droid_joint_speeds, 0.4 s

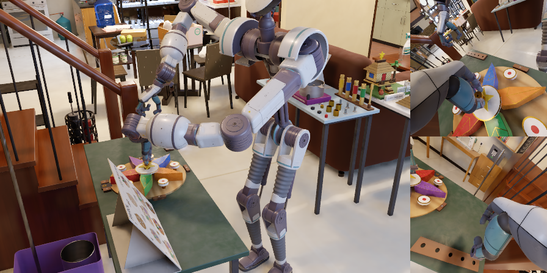R joints 46 110 -74 133 24 -36 88, 379 -541 965, 0 0 -100, 95 -32 0, 23, tips 24 28 133, 25 89 135, 8 55 93. L joints 74 6 -76 70 96 -77 -73, 604 -223 907, 0 -1 -100, 63 78 -1, 19, tips 22 -39 153, 31 -77 155, 6 -79 154. Torso joints 547. Camera 1435 1262 1819, -56 -70 -43, -77 64 -3

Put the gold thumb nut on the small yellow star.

[0.00, 0.00, 0.00, 0.00, 0.00, 0.00, 0.00, 0.81, 0.000, 0.000, 0.000, 0.000, 0.000, 0.000, 0.000, 0.000, 0.000, 0.30, -0.55, -0.42, -0.82, 0.22, -0.96, -1.93, 0.97, 0.000, 0.000, 0.000, 0.000, 0.000, 0.000, 0.000, 0.000, 0.000, 0.002]
